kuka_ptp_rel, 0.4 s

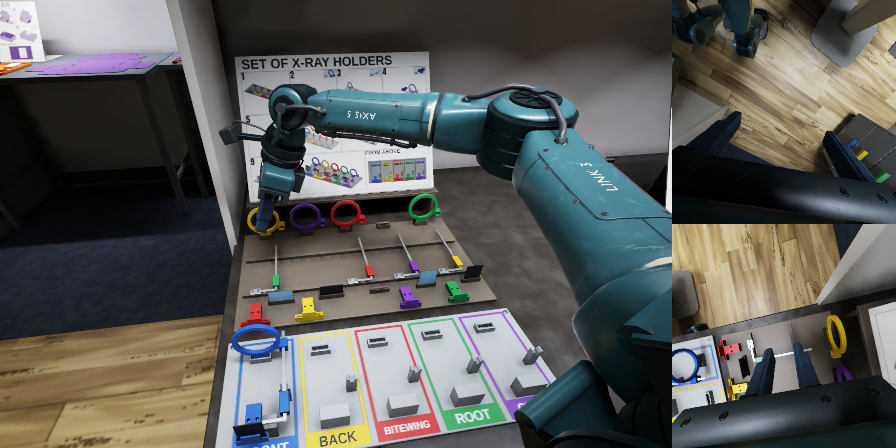R joints 96 36 -97 76 -72 71 -33, 579 -154 119, 11 34 -94, 94 -35 -2, 26. L joints 24 113 -3 125 120 -96 31, 284 379 242, 0 0 -100, 0 100 0, 110. Torso joints 275. Base. Head -29 37. Camera 105 -42 462, 70 -39 -60, -48 -87 0

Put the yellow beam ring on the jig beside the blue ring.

R: PTP_REL {A1 -4.44, A2 -8.31, A3 3.75, A4 -25.15, A5 4.17, A6 2.78, A7 -17.36}
L: PTP_REL {A1 0.06, A2 0.03, A3 0.01, A4 0.07, A5 0.04, A6 -0.01, A7 0.05}
